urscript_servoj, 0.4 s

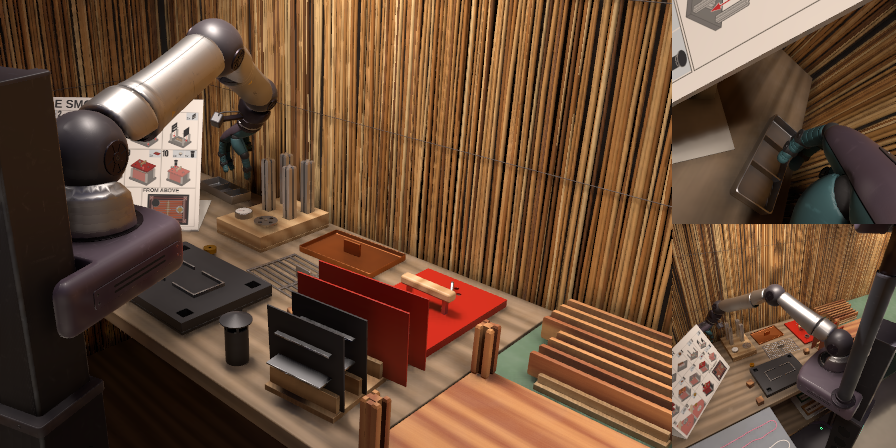R joints -1 74 21 44 15 41 -74, 758 193 87, 10 -5 -99, 42 91 0, 66, tips 15 6 124, 24 87 126, 6 88 125, -10 40 66, -22 39 60. Torso joints 784. Base. Camera -674 -709 654, 84 38 -39, 41 -91 2
servoj([-0.0135, 1.2955, 0.3584, 0.7611, 0.2621, 0.7138, -1.2924])
rq_move(79)
set_thumb([0.015, 0.006, 0.124])
set_index([0.024, 0.087, 0.126])
set_middle([0.006, 0.088, 0.125])
set_ring([-0.010, 0.040, 0.066])
set_little([-0.022, 0.039, 0.060])
set_torso([0.784])
set_base([0.000, 0.000, 0.0000])

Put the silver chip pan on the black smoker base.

servoj([-0.0794, 1.4631, 0.3452, 0.5358, 0.2499, 0.7566, -1.2726])
set_middle([0.007, 0.087, 0.125])
set_ring([-0.010, 0.040, 0.067])
set_little([-0.021, 0.039, 0.060])
